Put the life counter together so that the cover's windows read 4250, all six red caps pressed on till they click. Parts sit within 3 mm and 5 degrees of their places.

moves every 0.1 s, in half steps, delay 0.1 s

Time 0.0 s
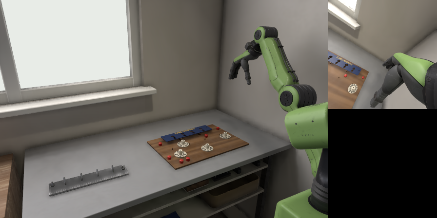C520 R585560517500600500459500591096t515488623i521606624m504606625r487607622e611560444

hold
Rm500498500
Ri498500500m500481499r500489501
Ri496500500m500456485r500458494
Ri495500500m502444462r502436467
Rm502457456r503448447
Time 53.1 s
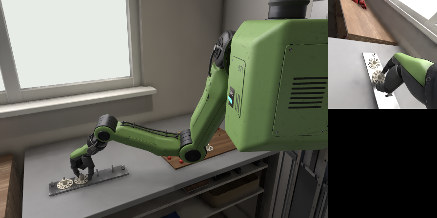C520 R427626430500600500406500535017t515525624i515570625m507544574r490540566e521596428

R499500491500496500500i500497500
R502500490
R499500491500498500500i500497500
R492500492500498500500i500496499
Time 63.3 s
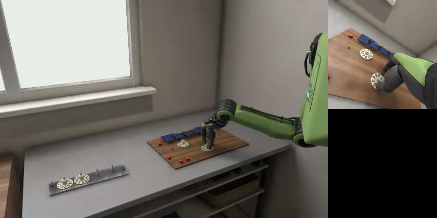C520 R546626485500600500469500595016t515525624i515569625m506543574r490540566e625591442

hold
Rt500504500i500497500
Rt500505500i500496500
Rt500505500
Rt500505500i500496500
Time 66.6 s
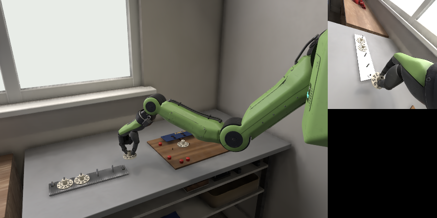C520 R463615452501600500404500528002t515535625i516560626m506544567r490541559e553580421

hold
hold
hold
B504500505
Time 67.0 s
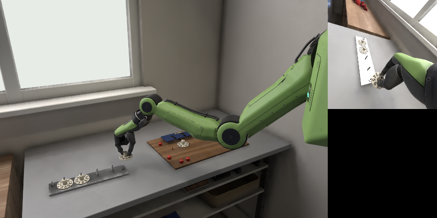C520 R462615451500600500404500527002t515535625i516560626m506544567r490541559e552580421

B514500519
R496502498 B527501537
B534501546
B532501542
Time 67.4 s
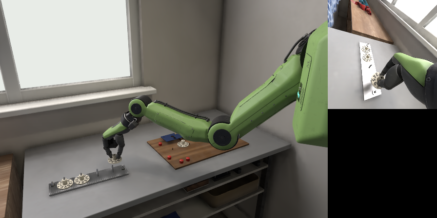C520 R449614443500600500402500520002t515535625i516560626m506544567r490541559e544580420

B522501528
hold
R508494501
R506496501
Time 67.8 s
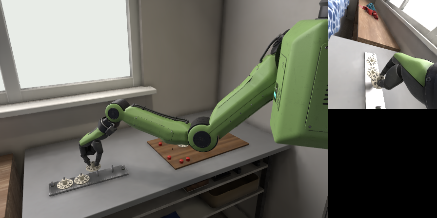C520 R435615435500600500401500514002t515535625i516560626m506544567r490541559e530580418

hold
hold
hold
hold
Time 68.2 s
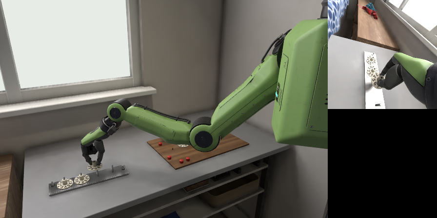C520 R436615436500600500401500514002t515535625i516560626m506544567r490541559e530580418

hold
hold
hold
hold
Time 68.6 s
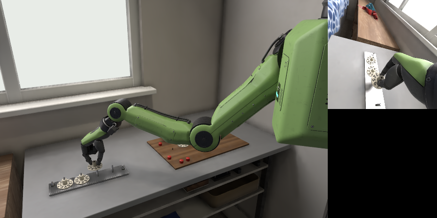C520 R436615435500600500401500514002t515535625i516560626m506544567r490541559e530580418

hold
R503502503
R504504506500502500500
R504506506
R502508505
R501512503
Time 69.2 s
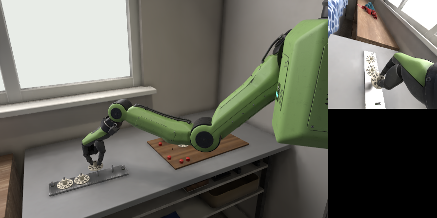C520 R437616436500600500401500515002t515535625i516560626m506544567r490541559e531581418

R500516500500500500500
R500522500
R500524500
R502516501
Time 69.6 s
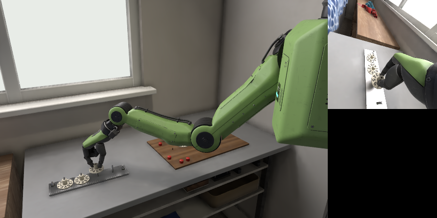C520 R437619437500600500401500515002t515535625i516560626m506544567r490541559e531581418

hold
hold
hold
R500510500
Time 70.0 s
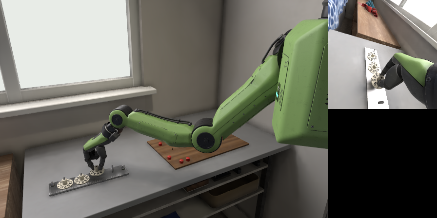C520 R437621437500600500401500515002t515534625i516560626m506544567r490541559e532581418

R500520500
R500524500503496499500
R499520497506492501500
R499514497506490501500
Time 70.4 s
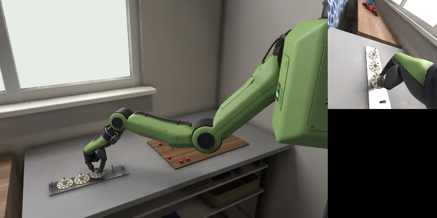C520 R437624437500600501401500514002t515534625i516560626m506544567r490541559e532581418

R501508498506492501500t502506498i500494498
hold
R500502500501498498500
hold
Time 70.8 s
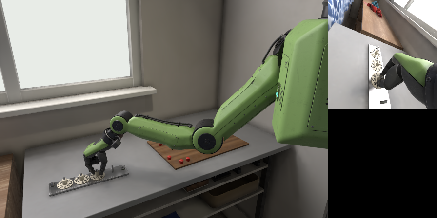C520 R437626437500600505400499509003t516534625i516560625m506544567r490541559e532582418

R500502500500500500500
hold
hold
R500502500503496499500
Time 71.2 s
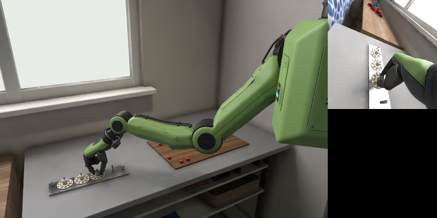C520 R437626437500600505400500508003t516534624i516560625m506544567r490541559e532582418

R499502497504492500500
R499500497504492500500
R500500500504494500500
Rt500506498
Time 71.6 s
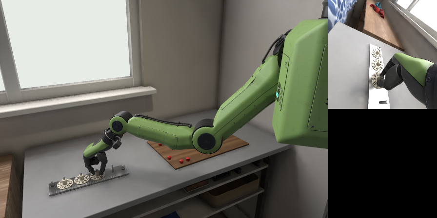C520 R437626437500600508400500504003t516534624i516560625m506544567r490541559e532582418

hold
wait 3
R501502498503496499500t499506499
R501502498506492501500
R499500497506490501500
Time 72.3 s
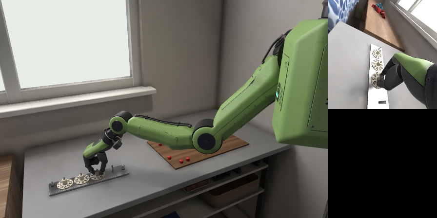C520 R437626437500599510400500501003t516534624i516560625m506544567r490541559e532582417

R501502498504492500500
R500502500
hold
R500500500500500500500
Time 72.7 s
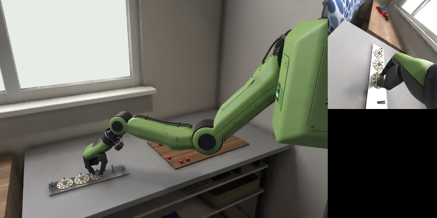C520 R437626436499599513400500497003t516534625i516560625m506544567r490541559e532582417

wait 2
Rt499505499i501496499
Rt499502500i500499500
Rt500499500i500501500
Rt500498500i499502500
Rt500496500i499503500
Rt500495500i499504500
Rt500493500i500506500m500500502r500499503
Rm500501504r500499505
Rr500499506
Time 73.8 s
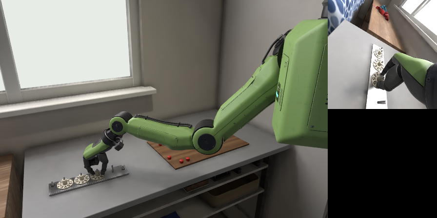C520 R437626436499599513400500497011t516528625i515565626m506544567r490541559e532582417

Rm500501504
Rm500500502
Rm500500502r500500501
R500494500m500500502r500500501
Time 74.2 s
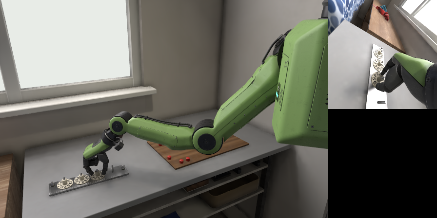C520 R437626436499599513400500497016t516525625i515568626m506544572r490540565e532582417

R500468500
R505440504
R532436522502504501500m500499501
R564454544503512499500
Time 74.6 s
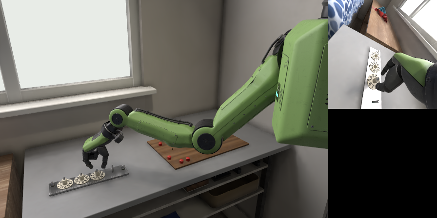C520 R440616438499599514400499498016t516525625i515568626m506544573r490540566e533583418

R583478559503520499500
R591494567503524499500
R595504568503528499500
R595504568503530499500
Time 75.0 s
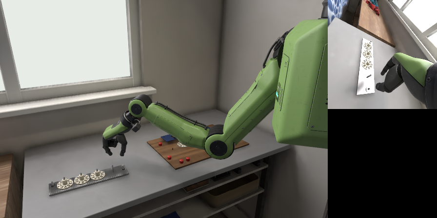C520 R458613451501599515401499514016t516525625i515568626m506543574r490540566e547591424

R595504568503532499500
R595502568502532496500
R594502570502534496500
R592502569503536497500
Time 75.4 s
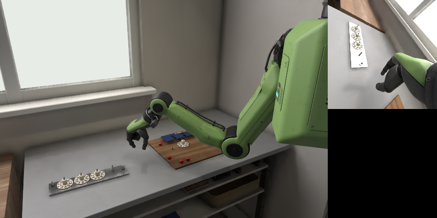C520 R475614463505599516406500534016t516525625i515568626m506543574r490540566e559595431

R591502567503538499500
R589502566503540499500
R584502564502540496500
R579500560502540496500
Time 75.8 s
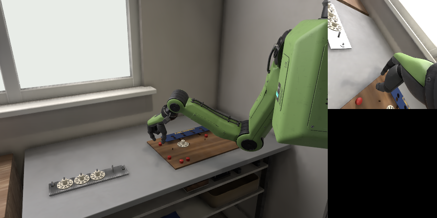C520 R497614479511598515422500562016t516525625i515568626m506543574r490540566e578594446

R572500555501540498500
R568500550503540499500
R563500546501538498500
R555500540502536496500
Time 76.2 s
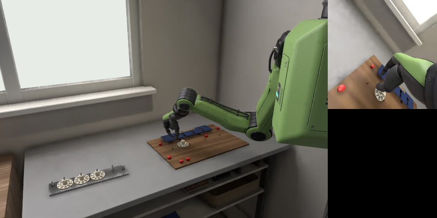C520 R510615488515598512440500580016t516525625i515568626m506543574r490540566e586590453

R541500532501530498500
R530500521501522498500
R517500511
hold
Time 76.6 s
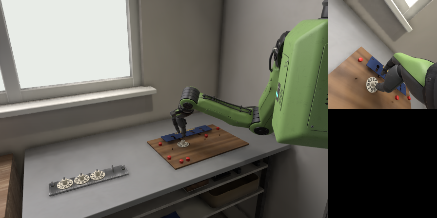C520 R518615494519598509457500590016t516525625i515568626m506543574r490540566e591587458

R500498500500500500500
R500498500
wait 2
R504516502500498500500
R506532502500496500500
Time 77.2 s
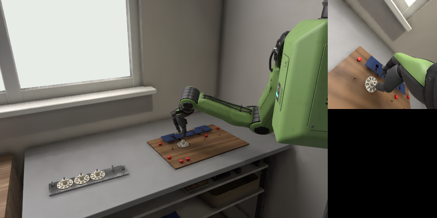C520 R518615494518598509457500590016t516525625i515568626m506543574r490540566e592587458

R508542501500492500500
R506542501500490500500
R504536500500490500500
R503524499500492500500
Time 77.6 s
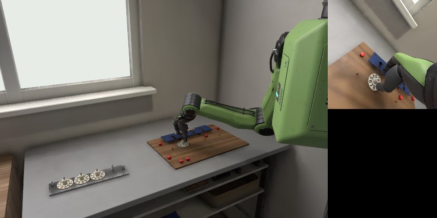C520 R520623495518598510452500588016t516525625i515568626m506543574r490540566e596587457

R501512498
R500504500
hold
R500500500
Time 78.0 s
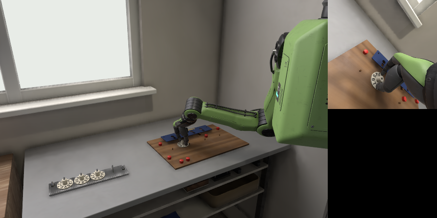C520 R520626495518598511449500586016t516525625i515568626m506543574r490540566e597588456

Rt500506500i500495500
Rt500507500i500494500
Ri500494500
Rt499506500i500493500
Rt499506500i500494500
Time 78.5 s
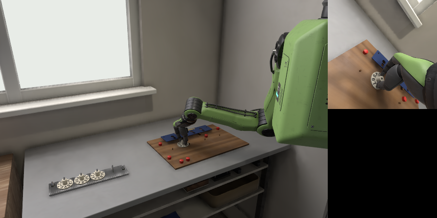C520 R520626495518598511449500586006t516531625i515562626m506543574r490540566e597588456

Rt500506500i501493500
Rt501505498i501495498
Rt501507497i501492497m500500497r500500497
R500496500500502500500i501493497
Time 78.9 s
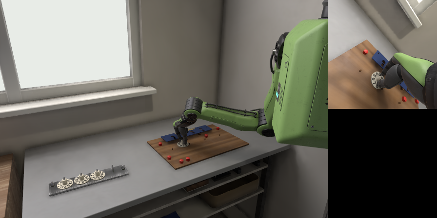C520 R520626495518598511449500586003t515533625i516560626m506543574r490540566e597588456

R498470499500510500500m500500497r500500497
R494442498500516500500m500500497r500500497
R480440485500502500500
R464454472500484500500m500500497r500501497
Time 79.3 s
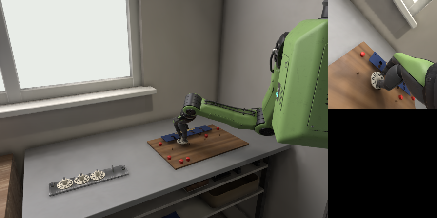C520 R519618494518598509455500590003t515533624i516559626m506544570r490540562e592587458

R456474466500470500500
R453492463501464498500
R448500458500462500500m500500498r500501499
R444502457500462500500
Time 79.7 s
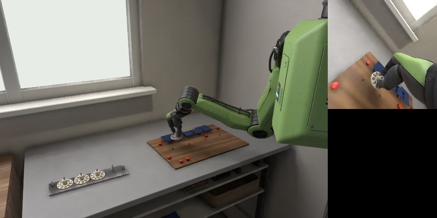C520 R511613488517598513439500580003t515533624i516559626m507544568r490541559e588589454

R440502453500462500500
R437502449500462500500
R431502447499464502500
R428502445499464502500
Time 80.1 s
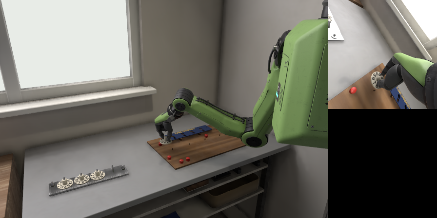C520 R497614477512598517418500557003t515533624i516559626m507544566r490542559e577595444

R425502442500462500500
R422502439500462500500
R417502434499464502500
R413502433499464502500
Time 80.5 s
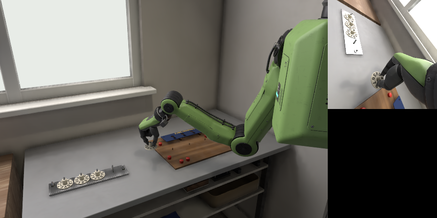C520 R480614465507598520406500533003t515533624i516559626m507544566r490542559e563596432

R413502433500464500500
R413500433500466500500
R415500434499470502500
R423500437499472502500
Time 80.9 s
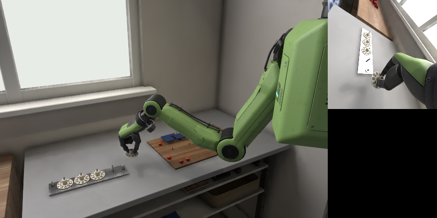C520 R462615452502598521400501508003t515533624i516559626m507544566r490542559e548592422

R439500450499478502500
R457500464499486502500
R478500480
R492500492500498500500
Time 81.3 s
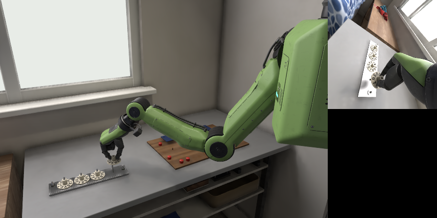C520 R450615443499598521400500494003t515533624i516559626m507544566r490542559e541588418

hold
hold
hold
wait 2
R499504502
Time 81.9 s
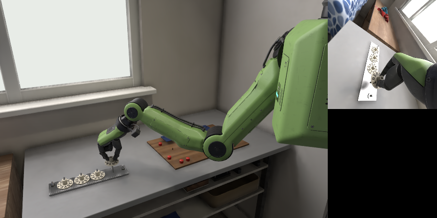C520 R450615442499598521400500493003t515533624i516559626m507544566r490542559e541588418

R499508502499502502500
R499512502
R500518500
R500522500
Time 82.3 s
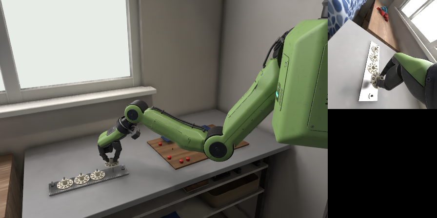C520 R449617442498598521400499494003t515533624i516559626m507544566r490542559e542589418

R500524500
R500514500
hold
hold
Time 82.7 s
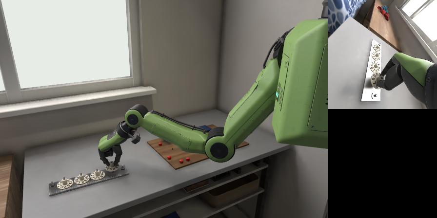C520 R449620442498598521400499494003t515533624i516559626m507544566r490542559e542589418

R500512500
R500522500
R500524500
R500518500500500500500
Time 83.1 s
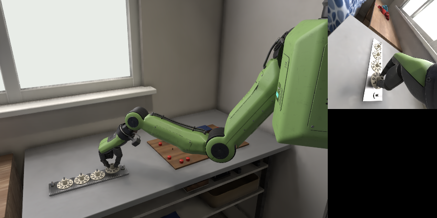C520 R449624442498598521400500495003t515533625i516559626m507544566r490542559e543590418

R500514500
R500510500
hold
hold
